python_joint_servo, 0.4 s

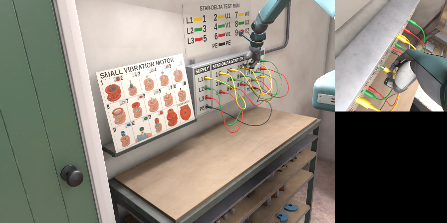R joints 26 44 83 38 73, 646 -240 1160, 28 51 -82, 1 -85 -52, 0, tips 18 34 106, 19 54 109, 7 45 63. Torso joints 870. Camera -183 1025 1472, 72 -61 -33, -66 -74 -9
arm.servo_j([0.446, 0.770, 1.451, 0.664, 1.272])
arm.gripper.move(0.000)
arm.move_thumb(0.018, 0.034, 0.106)
arm.move_index(0.019, 0.054, 0.109)
arm.move_middle(0.007, 0.045, 0.063)
torso.move(0.870)

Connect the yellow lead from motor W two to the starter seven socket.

arm.servo_j([0.444, 0.783, 1.422, 0.680, 1.267])
arm.move_thumb(0.019, 0.047, 0.099)
arm.move_index(0.022, 0.041, 0.100)
